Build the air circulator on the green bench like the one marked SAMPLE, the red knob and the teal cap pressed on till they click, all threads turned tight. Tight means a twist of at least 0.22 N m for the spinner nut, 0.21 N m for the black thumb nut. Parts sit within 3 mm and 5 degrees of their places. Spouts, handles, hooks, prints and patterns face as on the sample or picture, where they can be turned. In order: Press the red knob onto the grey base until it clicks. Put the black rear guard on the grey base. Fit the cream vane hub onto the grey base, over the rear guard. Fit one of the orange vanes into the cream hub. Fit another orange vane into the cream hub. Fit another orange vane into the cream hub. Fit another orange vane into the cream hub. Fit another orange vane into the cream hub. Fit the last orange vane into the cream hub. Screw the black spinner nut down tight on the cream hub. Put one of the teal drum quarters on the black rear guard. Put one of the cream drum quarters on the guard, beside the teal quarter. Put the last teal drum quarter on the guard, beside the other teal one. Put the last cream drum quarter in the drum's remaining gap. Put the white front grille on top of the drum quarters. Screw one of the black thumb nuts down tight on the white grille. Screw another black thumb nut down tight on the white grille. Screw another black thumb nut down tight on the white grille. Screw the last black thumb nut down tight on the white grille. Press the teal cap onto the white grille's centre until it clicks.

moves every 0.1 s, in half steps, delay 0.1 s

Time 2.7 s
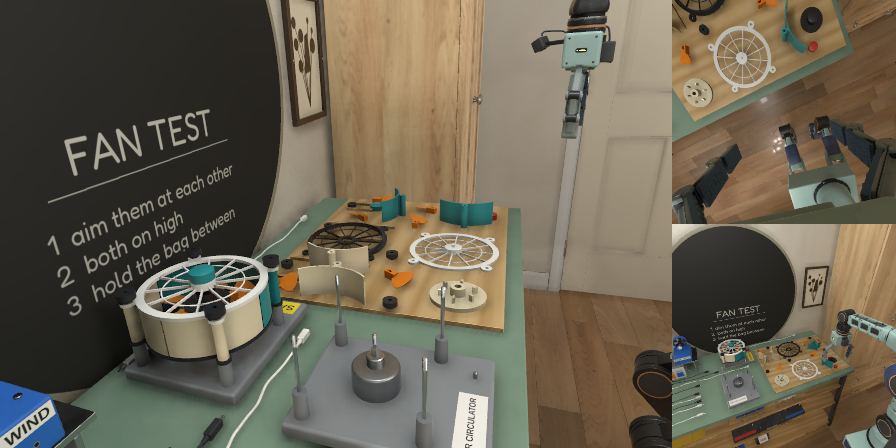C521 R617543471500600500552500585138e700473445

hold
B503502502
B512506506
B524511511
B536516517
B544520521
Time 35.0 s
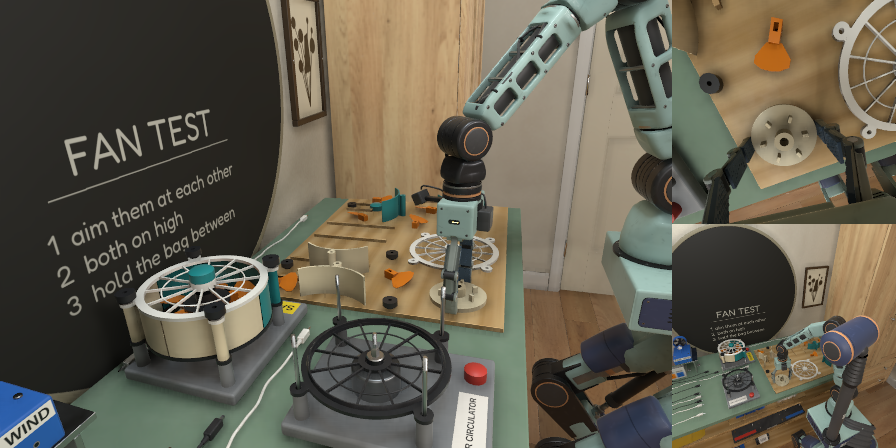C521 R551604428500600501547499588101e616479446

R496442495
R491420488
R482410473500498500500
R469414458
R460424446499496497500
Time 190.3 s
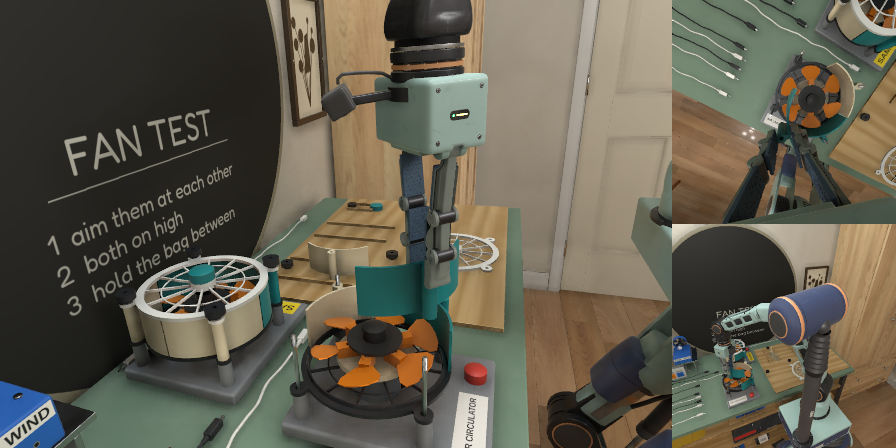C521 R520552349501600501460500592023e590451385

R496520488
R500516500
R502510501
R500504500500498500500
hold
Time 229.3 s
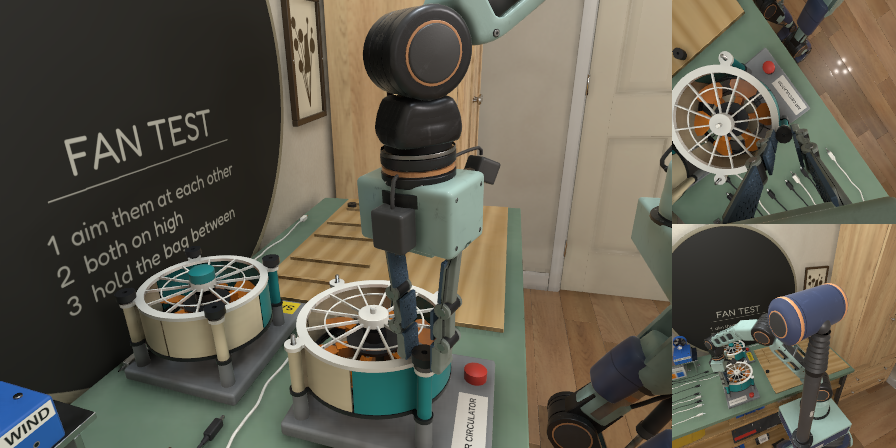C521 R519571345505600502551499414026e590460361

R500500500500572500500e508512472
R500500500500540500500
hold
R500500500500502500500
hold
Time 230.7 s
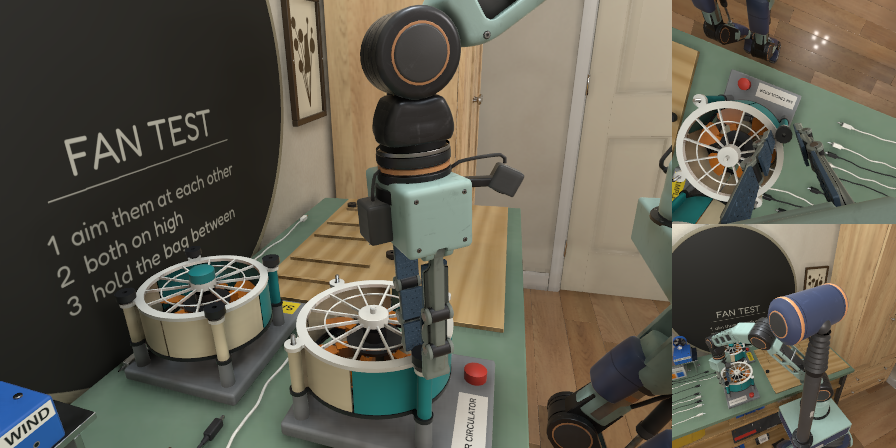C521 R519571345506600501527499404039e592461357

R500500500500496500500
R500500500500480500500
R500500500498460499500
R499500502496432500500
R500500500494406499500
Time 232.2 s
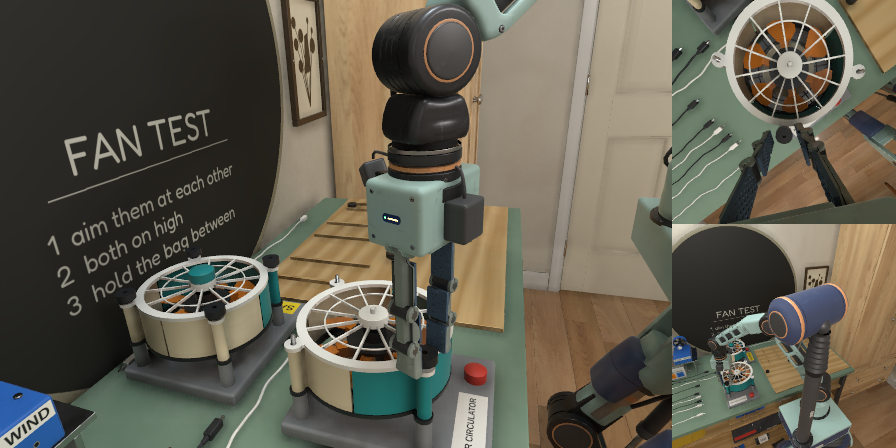C521 R519571345500600500555500584039e587456375

R498500499500390500500
R500500500500390500500e490500517
R500500500500390500500
R500500500500390500500
R500500500500392500500
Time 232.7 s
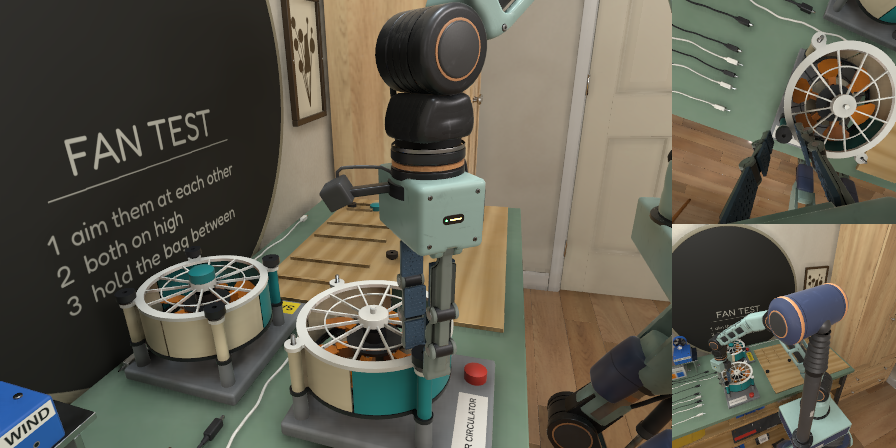C521 R519571345500600500445499583039e585456381

R500500500500392500500
R500500500501392498500
R500500500501390498500
R500500500498390499500
R500500500498392499500
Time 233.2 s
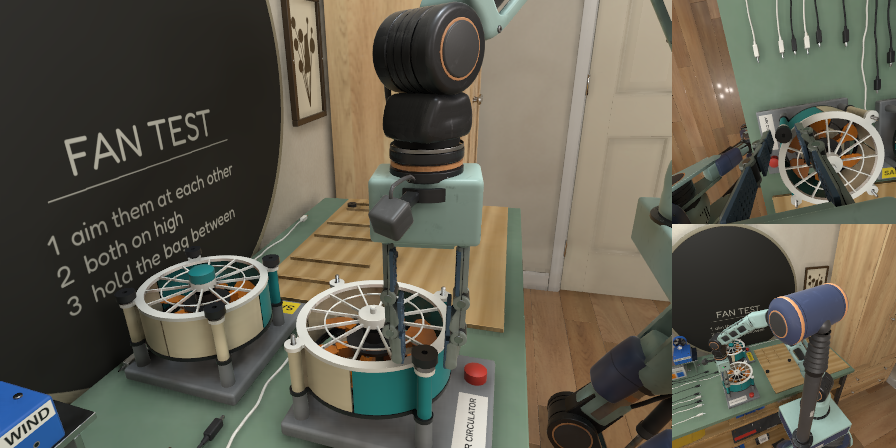C521 R519571345500600500400500494039e581457388

R500500500500390500500
R500500500500390500500
R502500501500392500500
R500500500500390500500
R500500500500390500500e488510523
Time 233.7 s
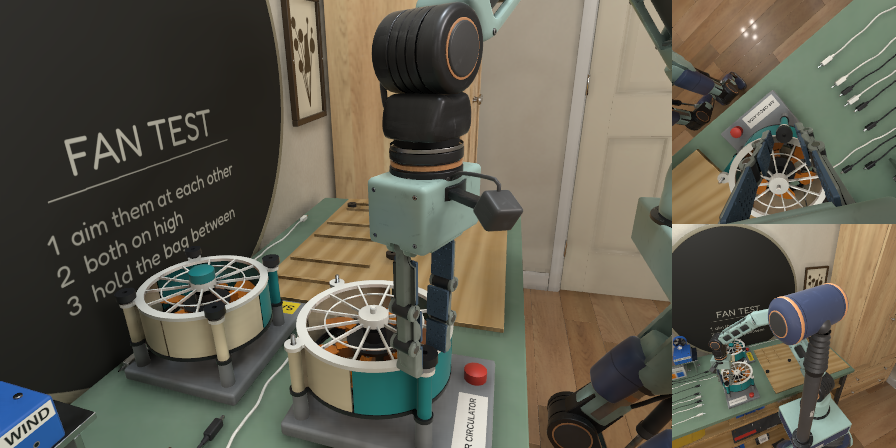C521 R519571345500600501456501410039e577460395

R500500500498390499500
R500500500498392499500
R498500499499396502500
R500500500499420502500
R500500500500446500460
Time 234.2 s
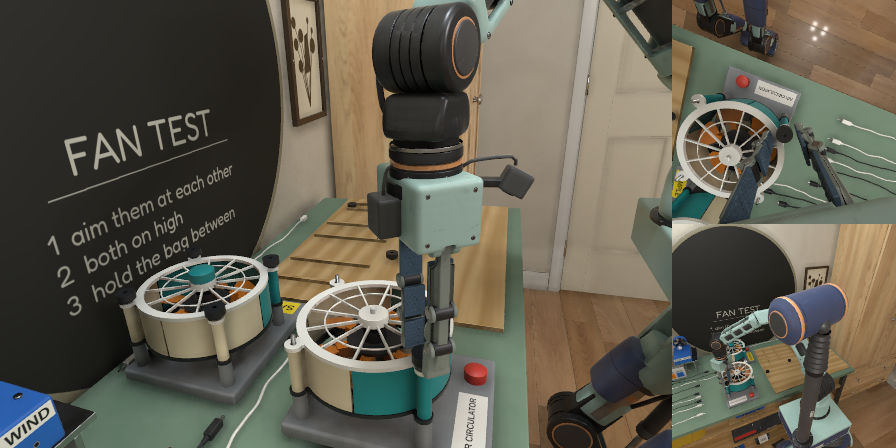C521 R519571345500600501543501410039e573463402

R500502500501472498500
hold
hold
hold
hold
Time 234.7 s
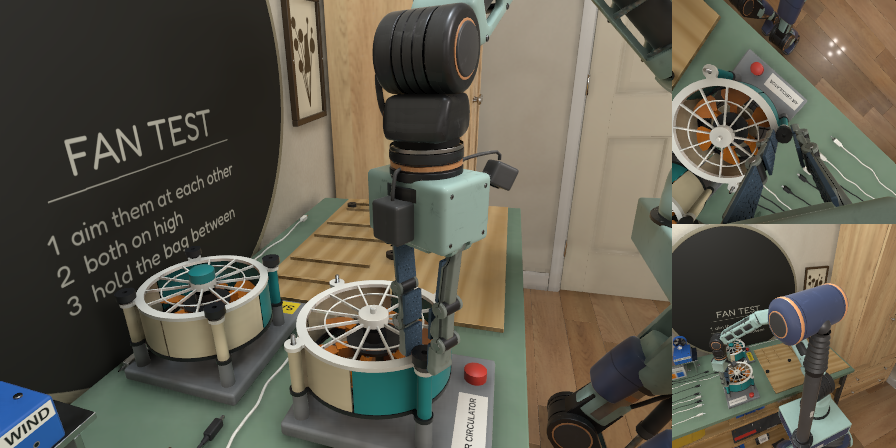C521 R519571345500600501558501419026e572464403

hold
hold
R499498502500520500500
R499498502500544500500
R499500502500576500500
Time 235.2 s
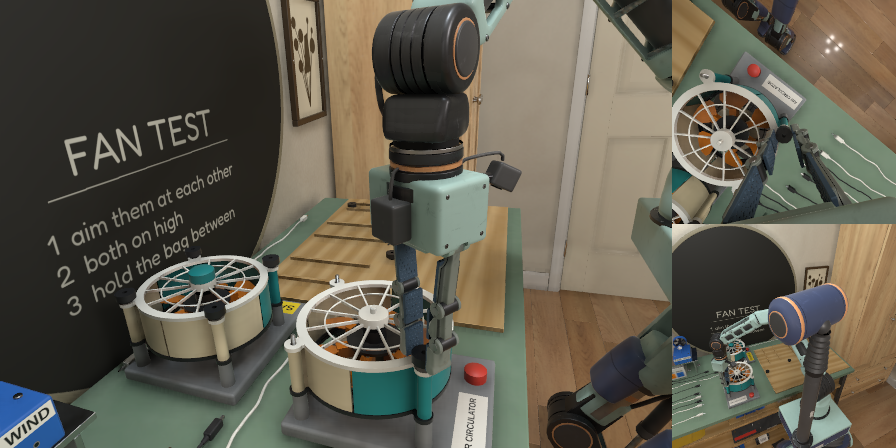C521 R519571345500600501538500407026e573463402

R500500500500600500500
R500500500500612500500
R502500501502614501500
R502500501502614501500
R502500501500614500500
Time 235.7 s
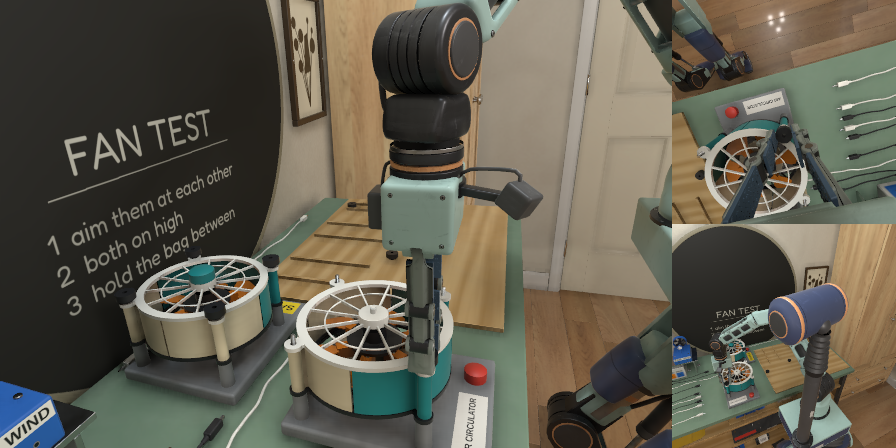C521 R519571345500600500446500416026e577459394

R500500500500614500500
R500500500502616501500
R500500500502616501500
R500500500500614500500
R500500500500616500500
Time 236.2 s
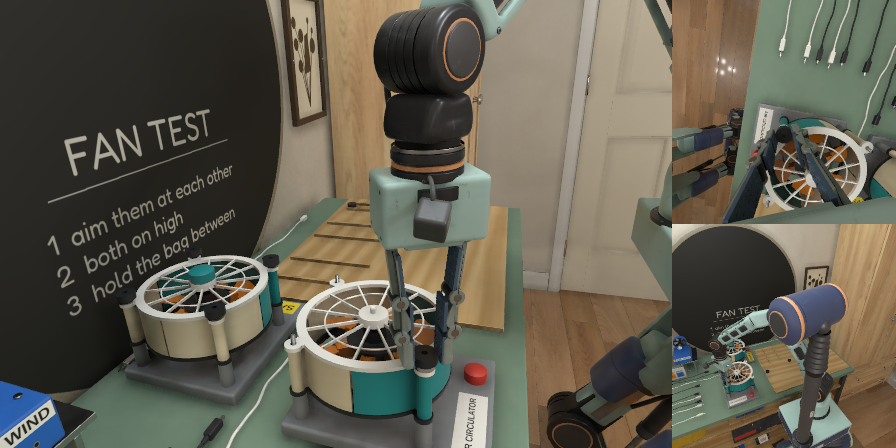C521 R519571345500600500401500511026e582457387

R500500500501614498500
R500500500501616498500
R500500500502616501500
R500500500502614501500
R500500500500616500500
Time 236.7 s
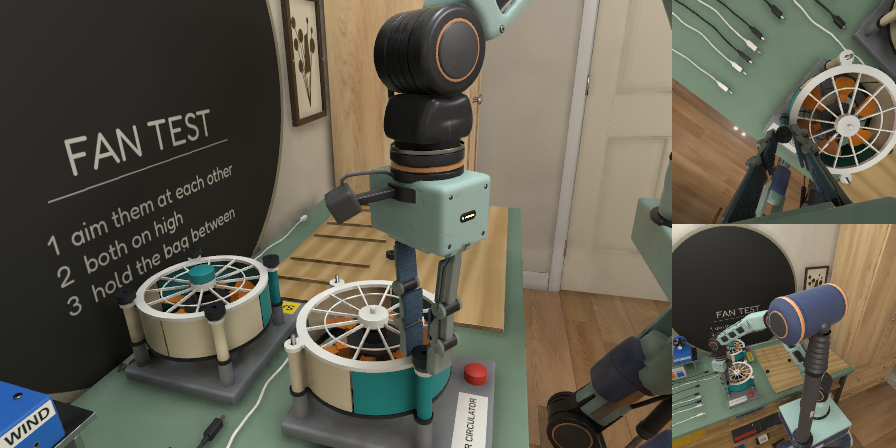C521 R519571345500600500474500597026e585456380

R500500500500614500500
R500500500502616501500
R500500500503616499500
R500500500501614498500
R500500500500614500500
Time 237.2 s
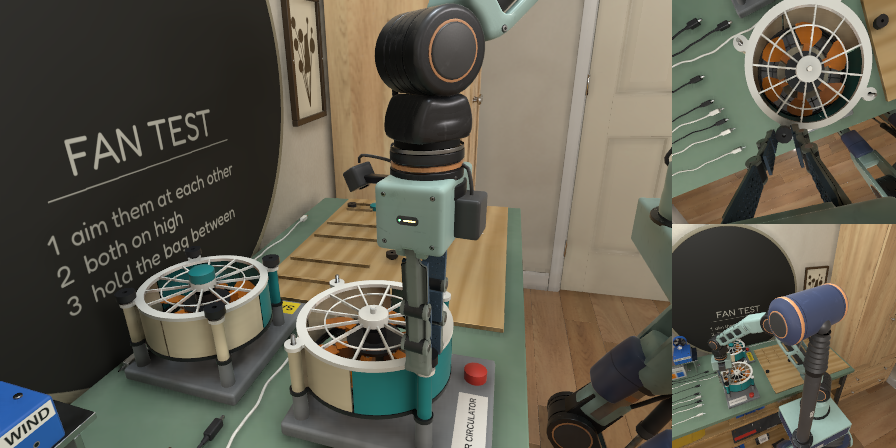C521 R519571345500600500567500574026e588456373

R500500500503614499500
R500500500503616499500
R500500500500616500500
R500500500500616500500
R500500500500616500500e513508466
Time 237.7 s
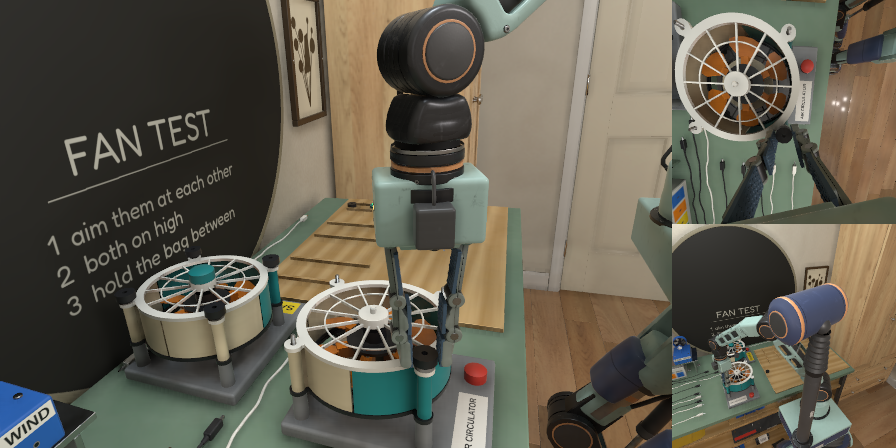C521 R519571345500600499593500464026e591457366

R500500500500614500500
R500500500500610500500
R500500500500592500500
R500500500501572498500e508510475
R500500500500540500500
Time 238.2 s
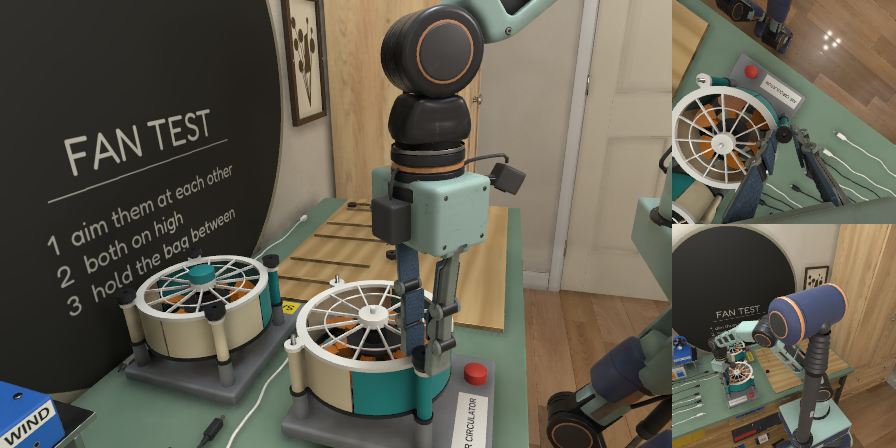C521 R519571345500600499537499407026e595459358

R500500500500512500500
hold
hold
R500500500500500500513
hold
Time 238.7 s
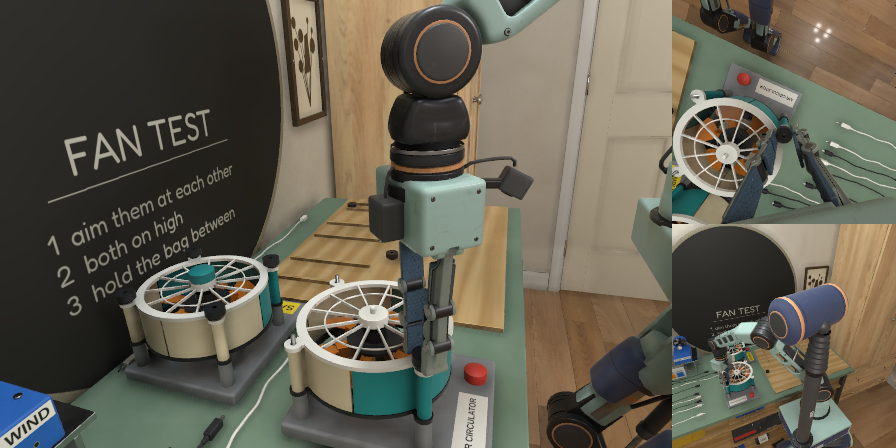C521 R519571345500600499531500405031e595459358

hold
hold
R500500500500488500500
R500500500500470500500
R499500502500442500500
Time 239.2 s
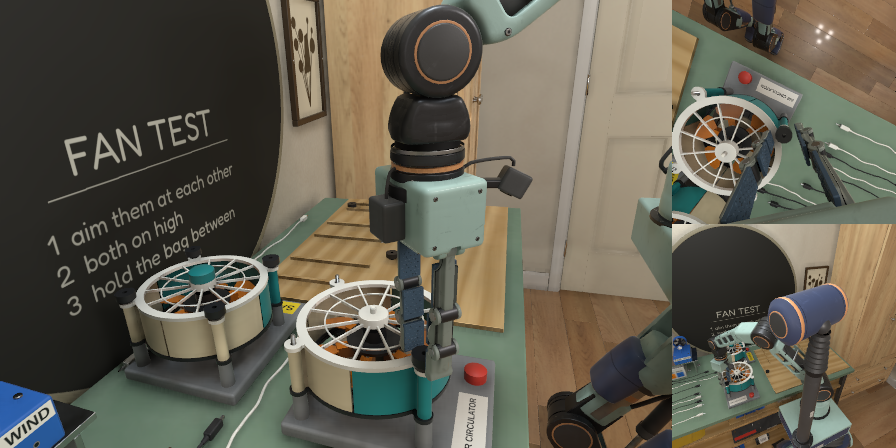C521 R519571345500600500547500412039e595459358

R501500503500410500500
R500500500500394500500
R500500500500388500500
R500500500500384500500
R500500500500386500500
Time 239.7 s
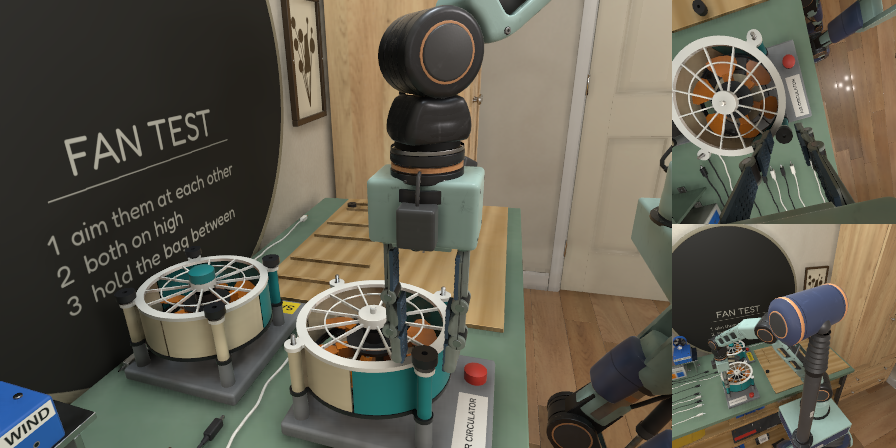C521 R519571345500600500599500484039e592457366

R500500500500386500500
R500500500500384500500
R500500500498384499500
R500500500498386499500
R499500502500386500500e491498518
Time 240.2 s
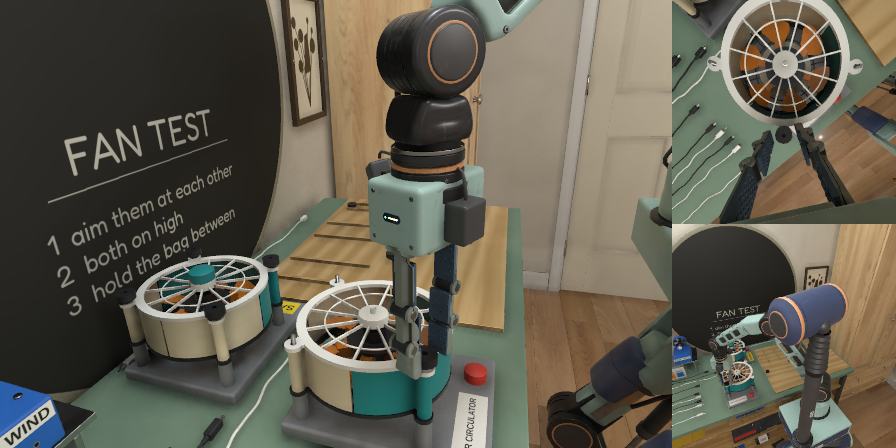C521 R519571345500600500560500580039e588456373

R500500500500384500500
R501500498500386500500
R500500500500384500500
R500500500500384500500
R500500500500384500500
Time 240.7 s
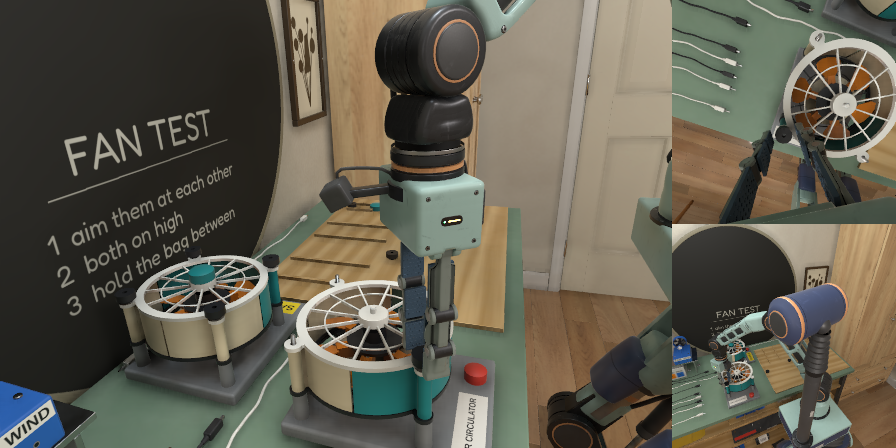C521 R519571345500600500455500589039e585456379

R500500500500384500500
R500500500500386500500
R500500500500386500500
R500500500500386500500
R500500500500384500500
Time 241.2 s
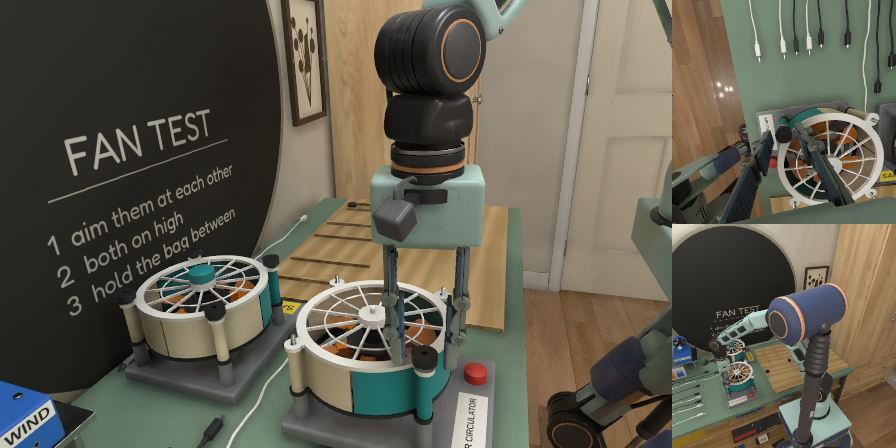C521 R519571345500600500400500500039e582457387

R500500500500386500500
R500500500500386500500
R500500500500386500500
R500500500500386500500e487508522
R500500500500384500500
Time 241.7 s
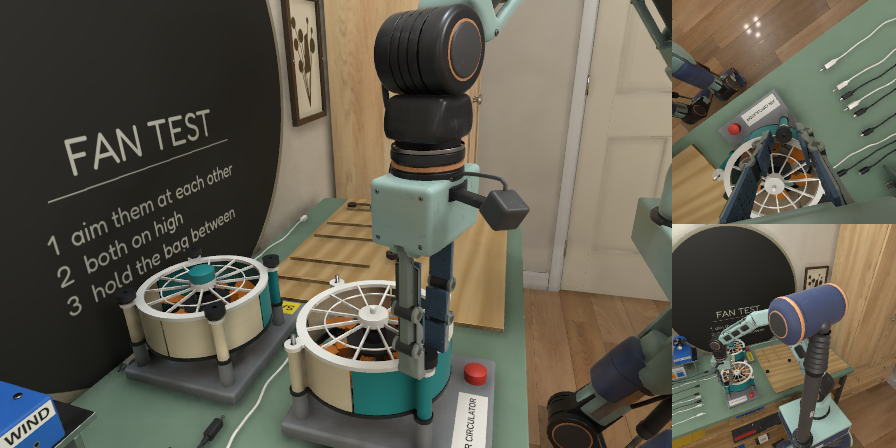C521 R519571345500600500454500411039e578459394

R500500500500384500500
R499500502500384500500
R500500500500400500500
R500500500500420500500
R500500500500448500461
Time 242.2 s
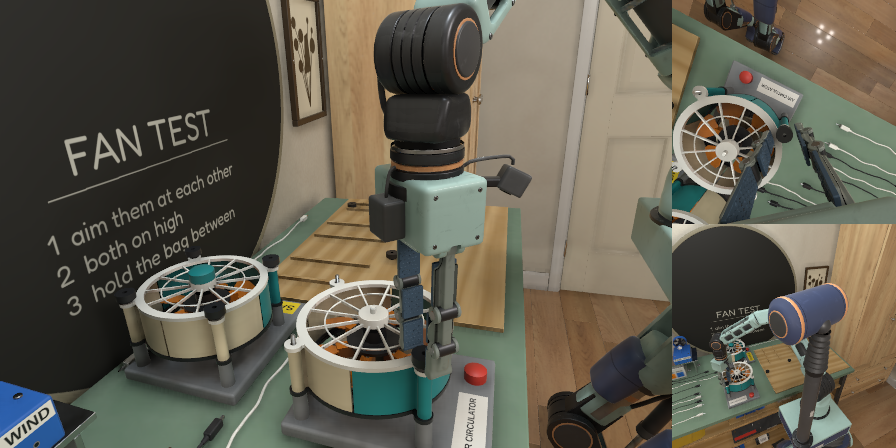C521 R519571345500600501553501415039e573462401

hold
R501500498500496500500
hold
hold
hold
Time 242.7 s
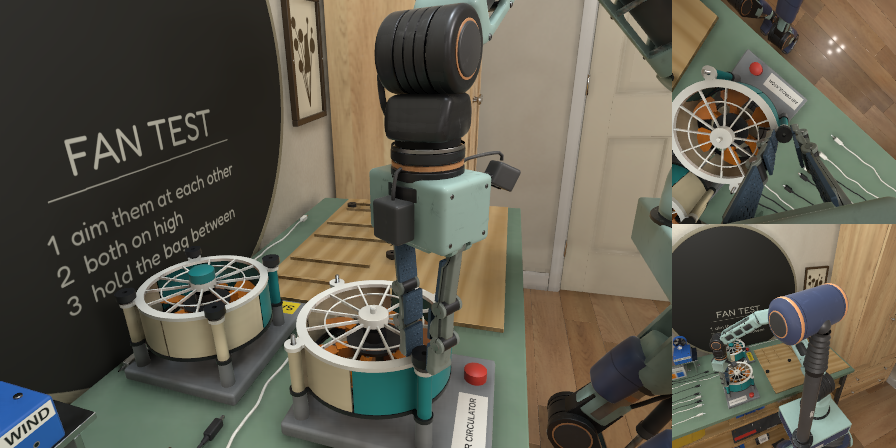C521 R519571345500600501557501418025e573463402

hold
hold
R499500502500520500500
R499500502500546500500
R500502500500574500500
R500502500500600500500
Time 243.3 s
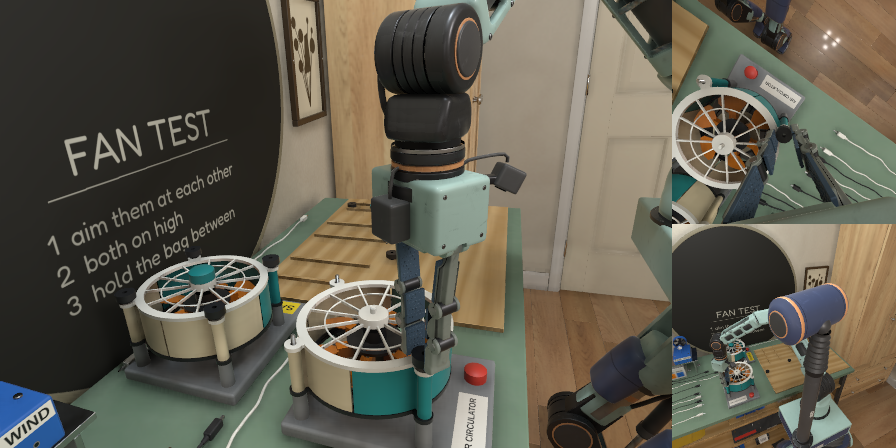C521 R519571345500600501536501407025e574461399

R500502500500612500500
R499502502500614500500
R499502502500614500500
R500502500500616500500
R500502500500616500500
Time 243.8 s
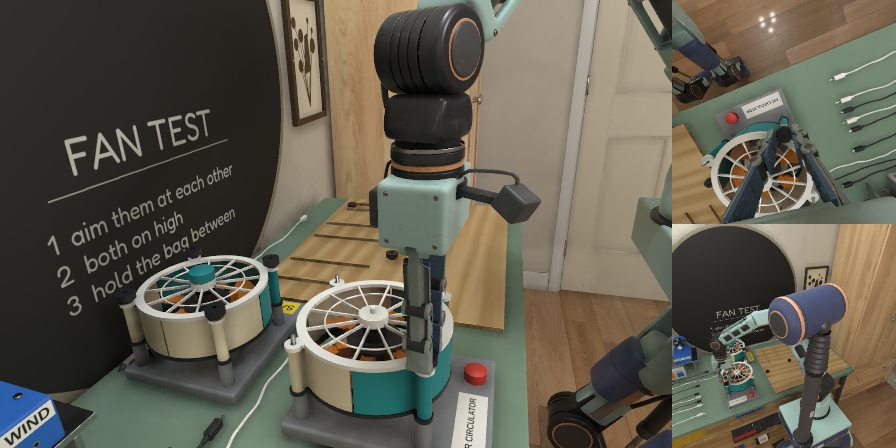C521 R519571345500600500436500423025e579458392

R500502500500616500500
R500502500501618498500
R500502500501614498500
R500502500500614500500
R500502500500616500500
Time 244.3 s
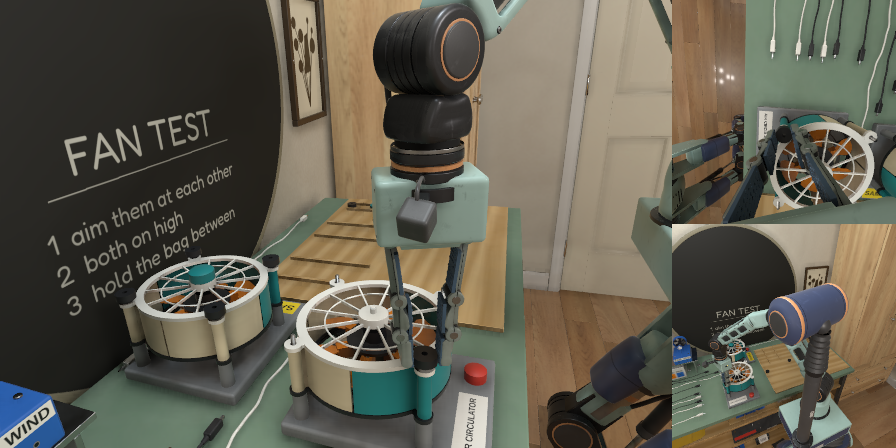C521 R519571345500600500403500523025e583456384

R500502500501614498500
R500502500501616498500
R500502500501616498500
R500502500500614500500
R500502500500614500500
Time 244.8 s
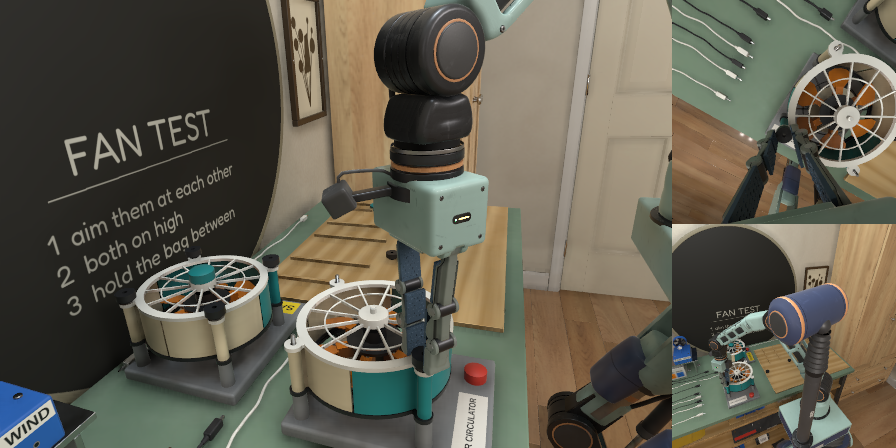C521 R519571345500600500487500599025e586456378

R500502500500614500500
R500502500501614498500
R500502500501616498500
R500502500502616501500
R500502500502618501500
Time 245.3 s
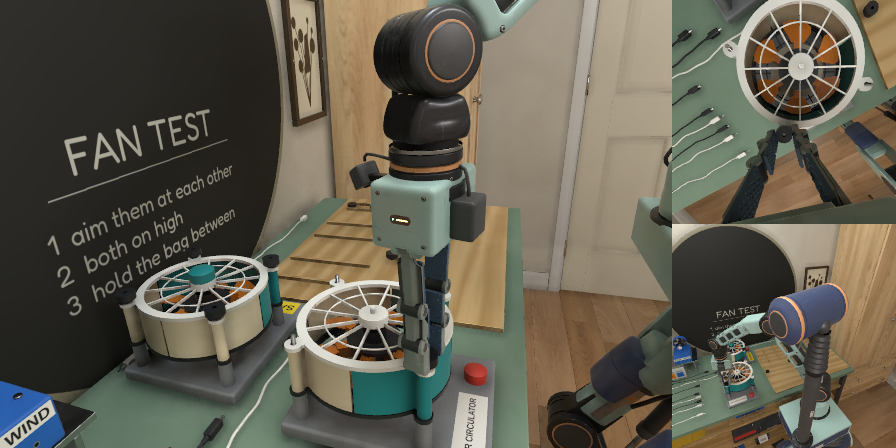C521 R519571345500600499583500556025e589456371

R500502500502616501500e513506466
R500502500500614500500
R500502500501614498500
R500502500501614498500
R500502500501614498500
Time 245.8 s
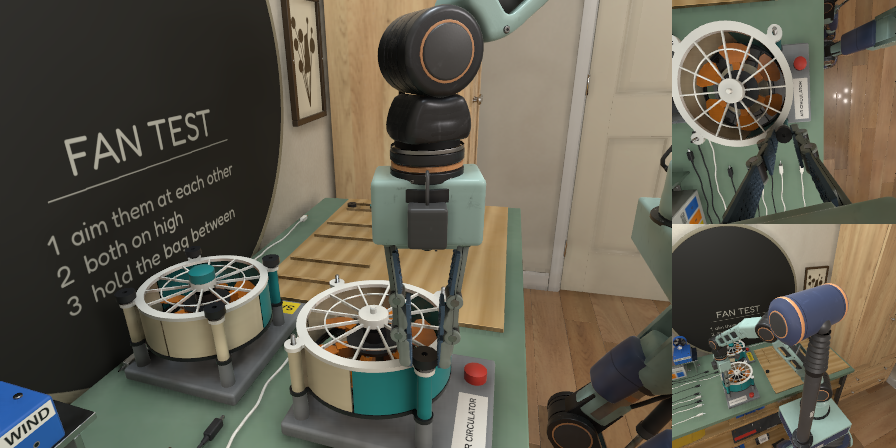C521 R519571345500600499593500462025e593457363

R500502500501612498500
R500502500501594498500
R500502500500568500500e510512471
R500502500500538500500
R500502500500514500500
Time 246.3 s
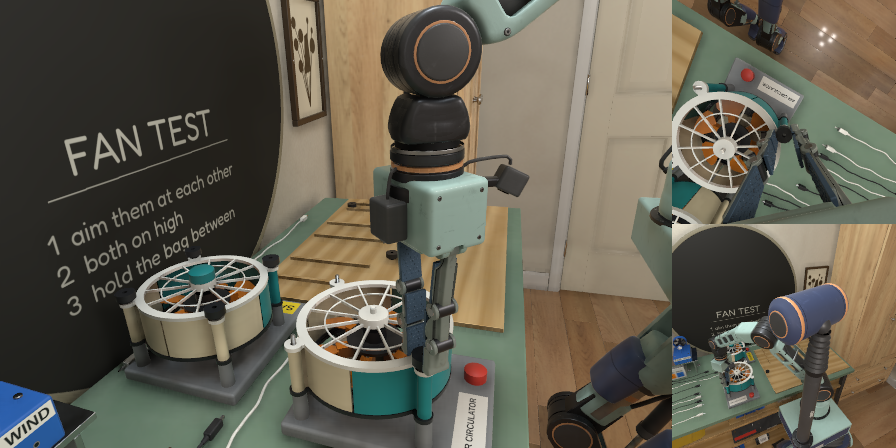C521 R519571345500600499532499405025e595460356

hold
hold
R500502500500500500514
hold
hold
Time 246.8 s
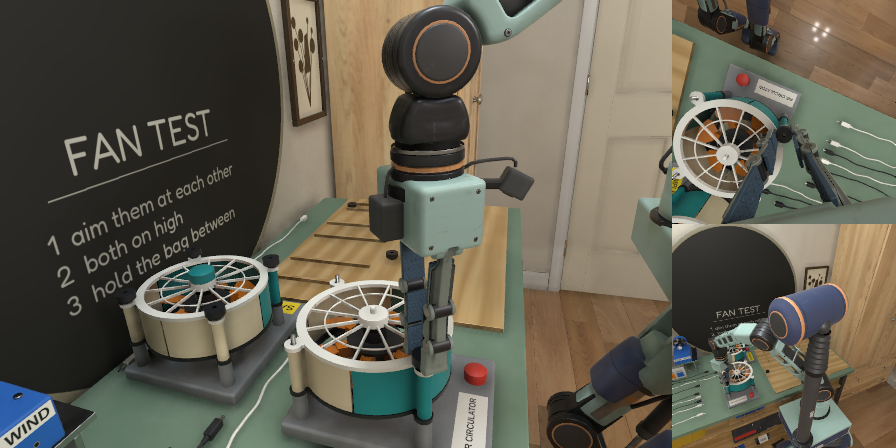C521 R519571345500600499530499405032e595460356

hold
hold
hold
R500500500500488500500
R500500500500470500500
R500500500500442500500
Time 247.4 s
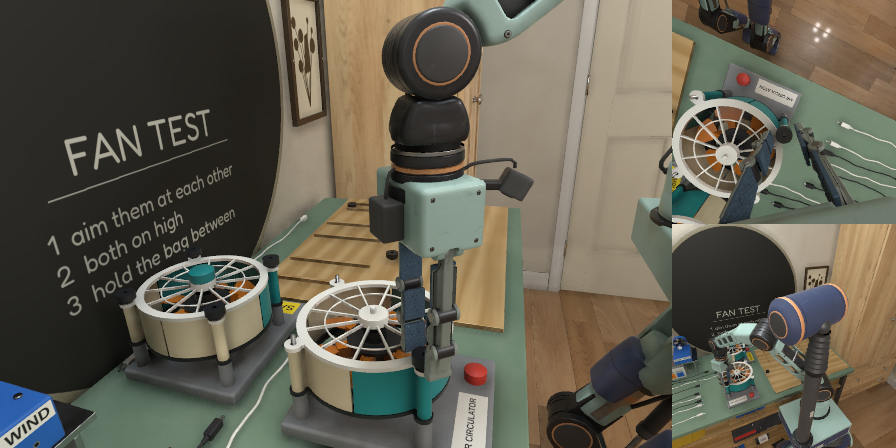C521 R519571345500600499536499407039e595460357

R499500502500412500500
R500498500500394500500
R500498500500388500500
R500500500500386500500
R500500500500384500500
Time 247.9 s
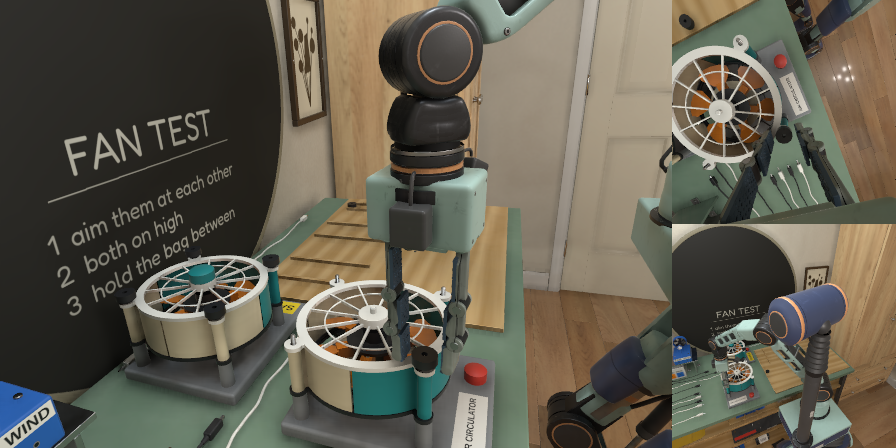C521 R519571345500600500596500471039e592457364

R500500500500384500500
R500500500500384500500
R500500500500384500500
R500500500498386499500
R500500500498386499500
